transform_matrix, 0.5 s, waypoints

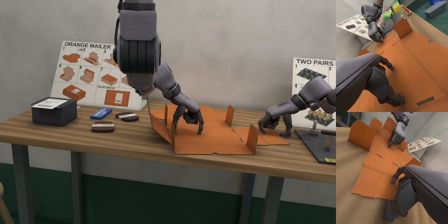R 384 -265 1, 2 8 -100, 27 96 9, 30, tips 15 15 109, 24 76 110, 5 43 74, -11 40 66, -27 38 59. L 351 55 17, -1 -1 -100, -17 99 -1, 50, tips 17 -1 124, 24 -88 126, 5 -43 72, -11 -40 64, -27 -38 58. Base. Camera -601 171 371, 96 -4 -29, -3 -100 6
right matrix: -0.964 0.266 0.018 0.384 0.266 0.960 0.083 -0.265 0.004 0.085 -0.996 0.001; gripper: 0.030; thumb: 0.015 0.015 0.109; index: 0.024 0.076 0.110; middle: 0.005 0.043 0.074; ring: -0.011 0.040 0.066; little: -0.027 0.038 0.059
left matrix: -0.986 -0.165 -0.005 0.351 -0.165 0.986 -0.008 0.055 0.006 -0.007 -1.000 0.017; gripper: 0.050; thumb: 0.017 -0.001 0.124; index: 0.024 -0.088 0.126; middle: 0.005 -0.043 0.072; ring: -0.011 -0.040 0.064; little: -0.027 -0.038 0.058
base: 0.000 0.000 0.000

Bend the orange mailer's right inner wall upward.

right matrix: -0.963 0.270 0.018 0.382 0.270 0.960 0.077 -0.256 0.003 0.079 -0.997 0.002; gripper: 0.029; thumb: 0.015 0.016 0.109; index: 0.024 0.077 0.109; middle: 0.005 0.044 0.073
left matrix: -0.985 -0.170 0.001 0.348 -0.170 0.985 -0.003 0.058 0.000 -0.003 -1.000 0.002; gripper: 0.035; thumb: 0.015 -0.005 0.124; index: 0.024 -0.087 0.126; middle: 0.005 -0.043 0.069; ring: -0.012 -0.040 0.062; little: -0.027 -0.038 0.056
